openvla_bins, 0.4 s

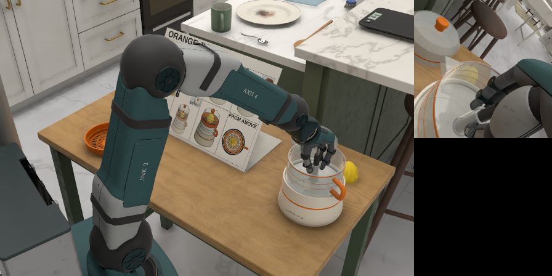R 260 66 1168, 4 81 59, 82 -36 45, 16, tips 15 31 124, 24 62 125, 7 62 125. Base. Camera 879, -1 -80 -59

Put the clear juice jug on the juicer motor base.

128 128 128 128 128 128 71 126 109 133 129 141 130 128 141 131 128 128 128
